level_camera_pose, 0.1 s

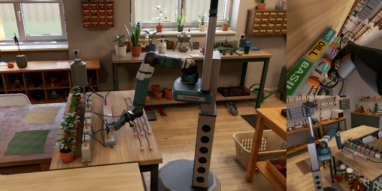R -237 833 1430, -96 27 8, -9 -4 -100, 0, tips 17 34 107, 19 50 108, 7 45 62. Base. Camera 909, 0 39 92, 100 -1 0
R441708607404527508491496400000t500500500i500500500m500500500 B500500500

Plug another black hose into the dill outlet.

R442710608404527508491496401000t502514492i503487490
